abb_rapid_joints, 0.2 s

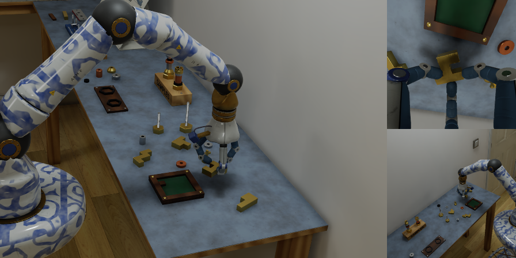R joints -17 40 -5 86 4 53 -74, 576 122 46, 1 0 -100, 10 99 1, 26, tips 0 -25 133, 23 14 132, -9 6 132. Torso joints 525. Base. Camera 194 -1118 881, 21 85 -49, 98 -19 8
MoveAbsJ [-16.6,40.1,-5.1,86.3,4.2,53.0,-73.9], vmax, fine, tool0;
g_MoveTo 26.0;
Set_thumb [0.0,-24.9,132.8];
Set_index [23.3,13.9,131.9];
Set_middle [-9.3,5.8,131.9];
Set_torso [524.7];
Set_base [0.0,0.0,0.0];

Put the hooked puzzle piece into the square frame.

MoveAbsJ [-14.6,35.3,-0.4,94.9,0.8,49.6,-88.0], vmax, fine, tool0;
g_MoveTo 11.5;
Set_thumb [0.0,-14.9,126.8];
Set_index [11.3,6.8,124.9];
Set_middle [1.7,-1.3,122.9];
Set_base [-0.2,0.0,0.0];
